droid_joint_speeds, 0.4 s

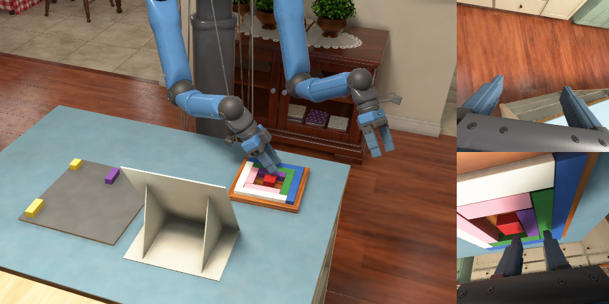R joints -22 16 97 25 -82 -37, 557 75 58, 29 56 -77, -89 46 0, 35. L joints 20 14 110 0 -84 -154, 599 402 106, 60 22 -77, 62 -74 27, 94. Torso joints 612. Base. Camera 1862 -331 1031, -81 16 -56, 18 98 2

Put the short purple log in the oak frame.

[0.21, -0.23, 0.57, -0.18, -0.22, 0.39, 0.62, 0.00, 0.00, 0.00, 0.00, 0.00, 0.00, 0.00, 0.000, 0.000, 0.000, 0.000]
